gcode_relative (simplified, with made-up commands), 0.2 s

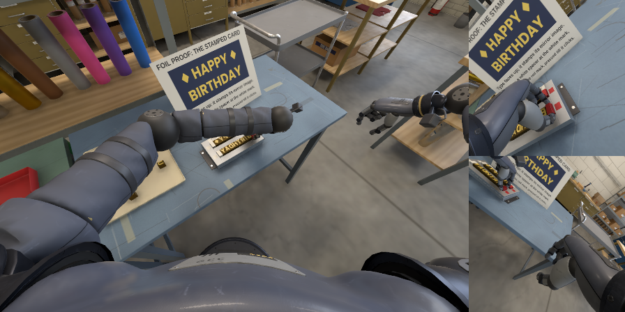R 540 -441 132, 4 3 -100, 77 64 5, 21, tips 15 22 125, 15 72 126, 7 43 74, -10 40 66, -21 39 59. L 563 -55 49, 4 3 -100, -81 -59 -5, 10, tips 15 -29 124, 16 -64 126, 6 -45 63, -10 -43 56, -22 -41 51. Base. Camera 118 2 600, 52 2 -85, 3 -100 0

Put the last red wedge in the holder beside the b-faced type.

T1 G91 G1 X0.0 Y0.0 Z0.0 A0.0 B0.0 C0.0 S21.1
T2 G91 G1 X0.0 Y0.0 Z0.0 A0.0 B0.0 C0.0 S12.8
T2 M100 (thumb) -0.5 7.1 1.1
T2 M100 (index) -0.8 -7.4 1.4
